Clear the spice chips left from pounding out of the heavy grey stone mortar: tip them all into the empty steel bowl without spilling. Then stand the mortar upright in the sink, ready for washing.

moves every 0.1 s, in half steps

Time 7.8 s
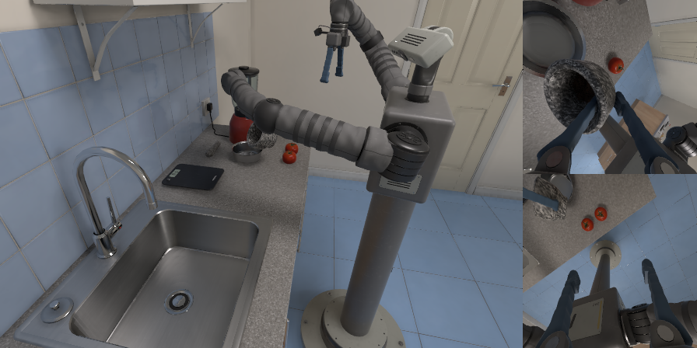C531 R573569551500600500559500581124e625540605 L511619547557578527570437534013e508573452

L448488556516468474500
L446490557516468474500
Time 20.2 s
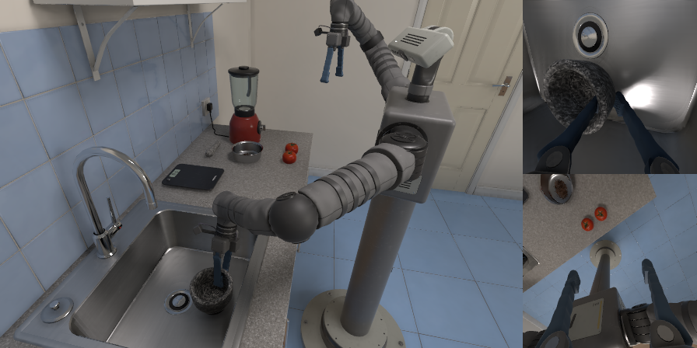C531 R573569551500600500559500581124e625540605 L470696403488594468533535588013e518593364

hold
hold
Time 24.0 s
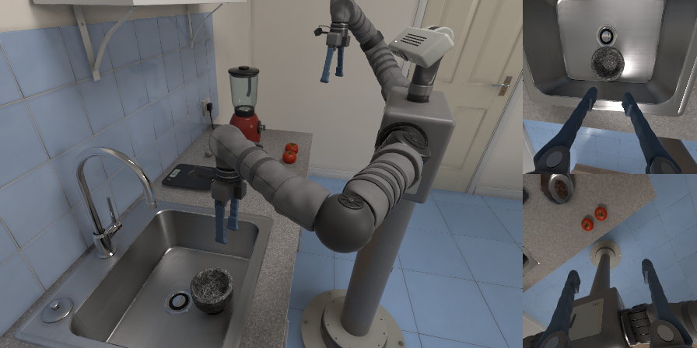C531 R573569551500600500559500581124e625540605 L479639399495599486535515592052e537580345

hold
hold
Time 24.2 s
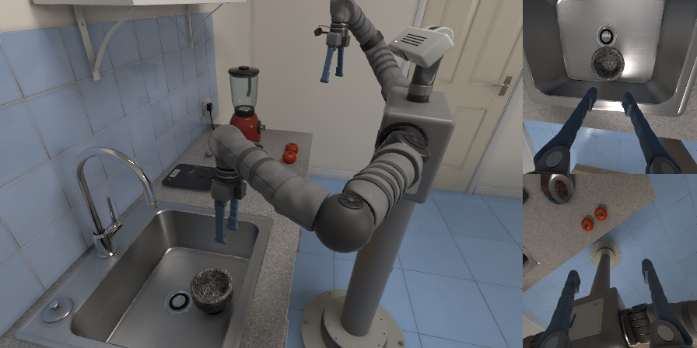C531 R573569551500600500559500581124e625540605 L479639399495599486535515592052e537580345

hold
hold
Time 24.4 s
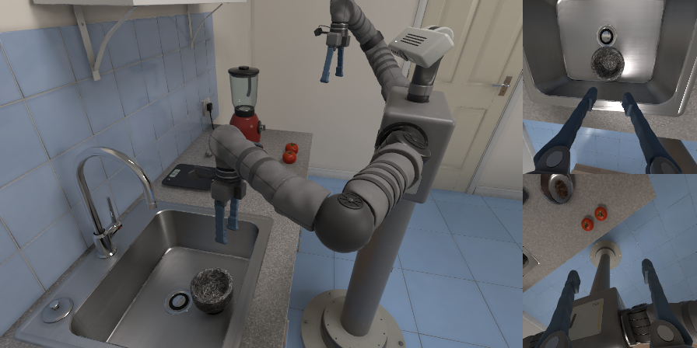C531 R573569551500600500559500581124e625540605 L479639399495599486535515592052e537580345

hold
hold
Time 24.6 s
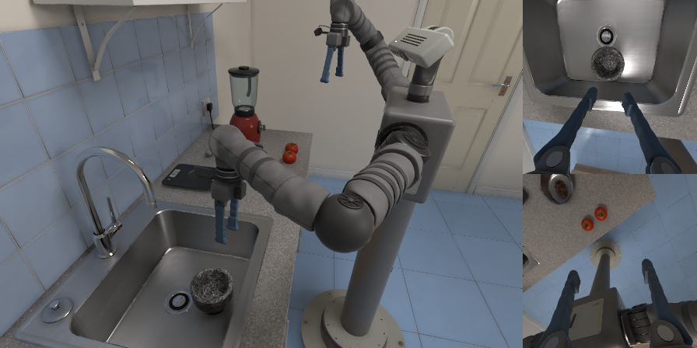C531 R573569551500600500559500581124e625540605 L479639399495599486535515592052e537580345

done
